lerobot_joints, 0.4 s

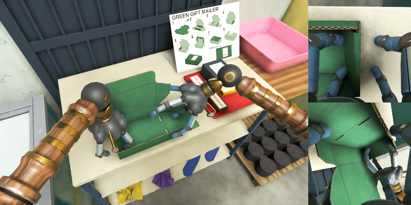R joints 63 36 -79 100 73 -68 -68, 705 -117 904, 28 72 -63, -11 68 73, 160, tips 0 -89 179, 90 0 179, 0 91 179, -91 -1 179. L joints 31 65 -91 82 65 -85 -1, 737 114 851, 0 -1 -100, -60 80 -1, 91, tips 0 54 179, 56 -1 179, 1 -56 179, -55 0 179. Torso joints 395. Base. Camera 362 152 1530, 53 -32 -78, -53 -85 0
{"right_j1.pos": 63.0, "right_j2.pos": 36.3, "right_j3.pos": -79.2, "right_j4.pos": 99.6, "right_j5.pos": 72.9, "right_j6.pos": -67.6, "right_j7.pos": -67.8, "right_grip.pos": 82, "right_thumb_x.pos": 0.0, "right_thumb_y.pos": -89.1, "right_thumb_z.pos": 178.9, "right_index_x.pos": 90.5, "right_index_y.pos": 0.4, "right_index_z.pos": 179.0, "right_middle_x.pos": 0.1, "right_middle_y.pos": 90.6, "right_middle_z.pos": 179.1, "right_ring_x.pos": -91.0, "right_ring_y.pos": -0.5, "right_ring_z.pos": 178.8, "left_j1.pos": 31.1, "left_j2.pos": 65.1, "left_j3.pos": -90.8, "left_j4.pos": 81.8, "left_j5.pos": 65.3, "left_j6.pos": -85.3, "left_j7.pos": -1.3, "left_grip.pos": 46, "left_thumb_x.pos": 0.0, "left_thumb_y.pos": 54.4, "left_thumb_z.pos": 179.1, "left_index_x.pos": 56.0, "left_index_y.pos": -0.5, "left_index_z.pos": 179.0, "left_middle_x.pos": 0.7, "left_middle_y.pos": -55.7, "left_middle_z.pos": 179.1, "left_ring_x.pos": -54.6, "left_ring_y.pos": 0.2, "left_ring_z.pos": 179.1, "t1.pos": 394.6, "forward.pos": 0.0, "left.pos": 0.0, "turn_left.pos": 0.0}

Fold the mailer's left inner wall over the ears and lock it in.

{"right_j1.pos": 63.0, "right_j2.pos": 35.8, "right_j3.pos": -79.1, "right_j4.pos": 98.5, "right_j5.pos": 73.6, "right_j6.pos": -67.4, "right_j7.pos": -68.8, "right_grip.pos": 93, "right_thumb_x.pos": 0.0, "right_thumb_y.pos": -109.6, "right_thumb_z.pos": 175.2, "right_index_x.pos": 88.9, "right_index_y.pos": 0.0, "right_index_z.pos": 179.8, "right_middle_x.pos": 0.1, "right_middle_y.pos": 91.0, "right_middle_z.pos": 179.1, "right_ring_x.pos": -90.0, "right_ring_y.pos": 0.5, "right_ring_z.pos": 179.7, "left_j1.pos": 33.1, "left_j2.pos": 65.8, "left_j3.pos": -91.8, "left_j4.pos": 81.8, "left_j5.pos": 66.0, "left_j6.pos": -84.5, "left_j7.pos": -2.9, "left_grip.pos": 41, "left_thumb_x.pos": 0.0, "left_thumb_y.pos": 54.5, "left_thumb_z.pos": 179.1, "left_index_x.pos": 54.2, "left_index_y.pos": 1.2, "left_index_z.pos": 179.2, "left_middle_x.pos": -1.3, "left_middle_y.pos": -53.1, "left_middle_z.pos": 178.3, "left_ring_x.pos": -55.2, "left_ring_y.pos": 0.2, "left_ring_z.pos": 179.0, "t1.pos": 393.5, "forward.pos": 0.0, "left.pos": -0.1, "turn_left.pos": -0.1}
